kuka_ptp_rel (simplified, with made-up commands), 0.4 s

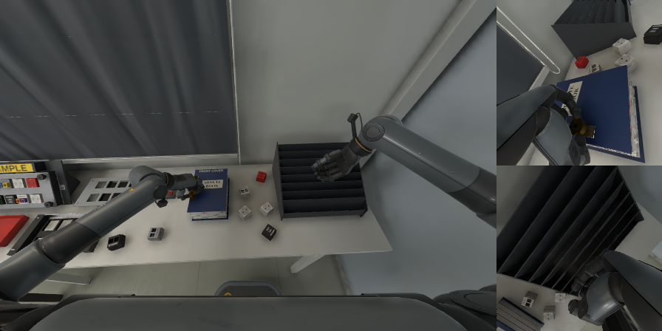R joints 20 76 -23 115 97 -80 122, 500 -250 253, -3 87 -50, 2 -50 -87, 13, tips 17 32 123, 25 62 125, 6 61 125, -14 62 121. L joints 4 60 -29 116 61 -48 -15, 481 235 100, 0 0 -100, -65 76 0, 8, tips 17 -28 107, 25 -62 108, 6 -44 67, -13 -40 59. Torso joints 722. Base. Head 0 50. Camera 126 0 722, 64 0 -77, 0 -100 0

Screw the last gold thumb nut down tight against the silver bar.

R: PTP_REL {A1 -0.05, A2 0.01, A3 0.00, A4 0.06, A5 -0.03, A6 0.05, A7 0.02}
R: GRIP(13.5)
L: PTP_REL {A1 17.60, A2 -4.09, A3 -5.72, A4 -16.28, A5 28.39, A6 -24.77, A7 -52.51}
L: GRIP(0.0)
L: SET_thumb({thumb_x -0.9, thumb_y 1.3, thumb_z 1.0})
L: SET_middle({middle_x 0.0, middle_y -1.0, middle_z -2.1})
L: SET_ring({ring_x -0.1, ring_y -0.9, ring_z -0.8})
